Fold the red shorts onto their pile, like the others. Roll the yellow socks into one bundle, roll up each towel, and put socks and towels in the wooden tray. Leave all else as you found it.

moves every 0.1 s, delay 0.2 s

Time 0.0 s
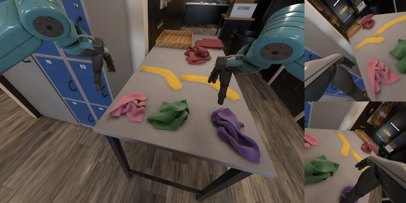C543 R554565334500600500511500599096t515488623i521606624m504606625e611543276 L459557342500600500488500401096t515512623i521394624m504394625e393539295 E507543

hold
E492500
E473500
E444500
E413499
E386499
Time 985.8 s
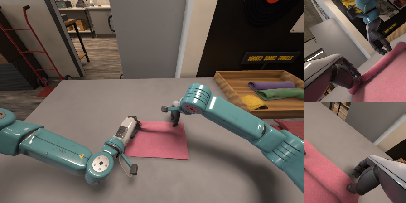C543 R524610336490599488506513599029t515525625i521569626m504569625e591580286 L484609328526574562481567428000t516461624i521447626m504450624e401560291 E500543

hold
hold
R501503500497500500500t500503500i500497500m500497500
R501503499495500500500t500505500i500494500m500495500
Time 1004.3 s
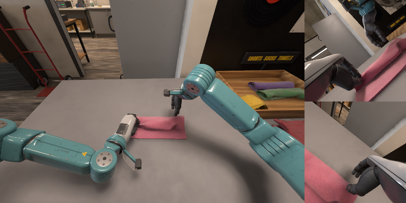C543 R525599343491599486502514599032t515523624i521570626m504570625e584580289 L482608331520575563488566425000t516464624i521450625m506452624e400567288 E500543

R502508499500500501500
R502510500
R502510500
R502510500
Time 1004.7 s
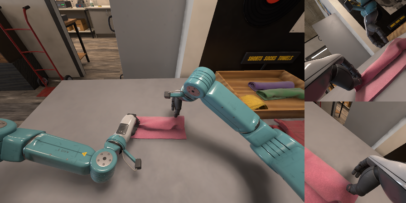C543 R525602343490599486502514599032t515523624i521570626m504570625e585581288 L482608331520575563488566425000t516464624i521450625m506452624e400567288 E500543

R501511500
R501511500500501500500
R501511500
R501511499e504502497
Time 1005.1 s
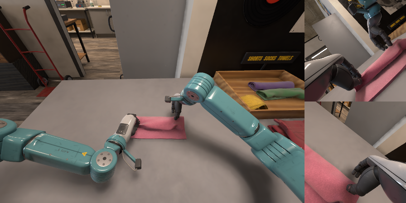C543 R526606343490599486502514599032t515523624i521570626m504570625e586583286 L482608331520575563488566425000t516464624i521450625m506452624e400567288 E500543

R500511499501500500500
R499510499502500500500
R500509499502500500500
R500507499502500500500
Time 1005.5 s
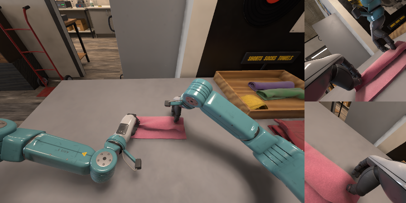C543 R526611343490599488503513599032t515524624i521570626m504570625e587585285 L482608331520575563488566425000t516464624i521450625m506452624e400567288 E500543

hold
hold
hold
R501503499498500500500t500504500i500494499m500496500
R500503499495500500500
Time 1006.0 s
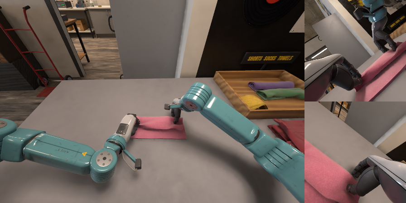C543 R526612343490599490503511599032t515524624i521570626m504570625e587585284 L482608331520575563488566426000t516464624i521450625m506452624e400567288 E500543

R500504499493500500500t500504500i500494500m500496500
R500503500493500500500t500503500i500496500m500496500
R500503500494500500500t500503500i500496500m500496500
R500503499494500500500t500503500i500495500m500496500
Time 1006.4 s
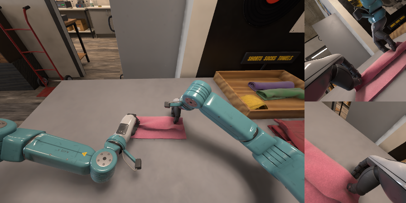C543 R526612342489598482503518598023t515527624i521564625m504566625e586584286 L482608331520575563488566426000t516464624i521450625m506452624e400567288 E500543

R500502499494500500500t500503500m500496500
R500502499494500500500t500504500i500495500m500496500
R500502499496499500500i500494500m500495500
Rt500504500i500494500m500495500
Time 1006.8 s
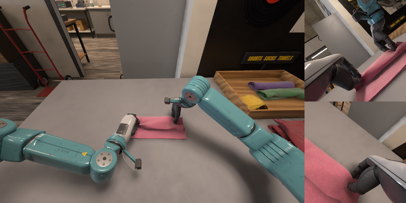C543 R526612342489596475503526597017t515529624i521560626m504562625e584583287 L482608331520575563488566426000t516464624i521450625m506452624e400567288 E500543

Rt499500500i500493500m500494500
Rt500501500i500492499m500493499
Ri500491498m500493499
Rm500492499
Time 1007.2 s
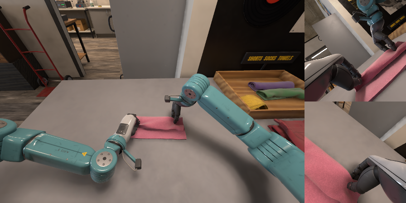C543 R526612342489595471502529596014t515528625i521556627m504559626e584583287 L482608331520575563488566426000t516464624i521450625m506452624e400567288 E500543

Rm500493499
Ri500498499m500492498
Rt500514497i499493497m500495497 Lt503469486
Rt501527493i498486494m501491495 L500499500t502477491i498515493m499503498
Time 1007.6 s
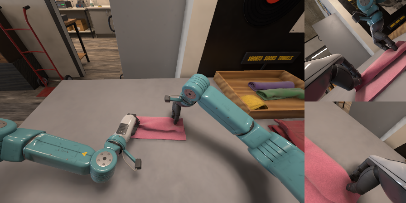C543 R526612342489595471502529596013t516524625i522550626m504554627e584583287 L482608331520575563488566426000t516464624i521450625m506452624e400567288 E500543

Rt503538486i497480490m501487493 L500497499t500493497i499499498m498492500
R500502500t503540484i497480489 Lt499505500i500487501m498485501
Rt503539484i496480489m502487493 L500499500t499508500i500488499m499485501
Lt499510501i500487499m500489501
